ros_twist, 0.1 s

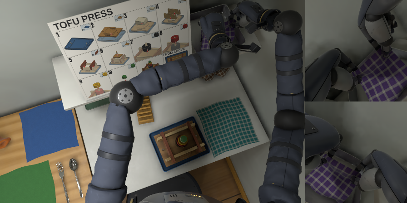R 727 -174 449, 12 25 -96, 92 33 21, 0, tips 15 41 123, 16 56 125, 7 45 66, -10 42 59, -22 41 53. L 706 -90 448, 44 10 -89, -89 -7 -45, 0, tips 15 -39 123, 16 -54 124, 7 -45 62, -10 -43 56, -22 -42 51. Base. Camera 190 105 1180, 30 0 -96, 3 -100 1

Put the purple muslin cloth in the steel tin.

right_twist: {linear: {x: 0.047, y: 0.013, z: -0.036}, angular: {x: 0.00, y: 0.00, z: 0.00}}
right_gripper: {position: 0.000}
right_thumb: {thumb_x: 0.000, thumb_y: 0.000, thumb_z: 0.000}
right_index: {index_x: 0.000, index_y: 0.000, index_z: 0.000}
right_middle: {middle_x: 0.000, middle_y: 0.000, middle_z: 0.000}
right_ring: {ring_x: 0.000, ring_y: 0.000, ring_z: 0.000}
right_little: {little_x: 0.000, little_y: 0.000, little_z: 0.000}
left_twist: {linear: {x: 0.051, y: 0.009, z: -0.040}, angular: {x: 0.00, y: 0.00, z: 0.00}}
left_gripper: {position: 0.000}
left_thumb: {thumb_x: 0.000, thumb_y: 0.000, thumb_z: 0.000}
left_index: {index_x: 0.000, index_y: 0.000, index_z: 0.000}
left_middle: {middle_x: 0.000, middle_y: 0.000, middle_z: 0.000}
left_ring: {ring_x: 0.000, ring_y: 0.000, ring_z: 0.000}
left_little: {little_x: 0.000, little_y: 0.000, little_z: 0.000}
cmd_vel: {linear: {x: 0.000, y: 0.000}, angular: {z: 0.00}}
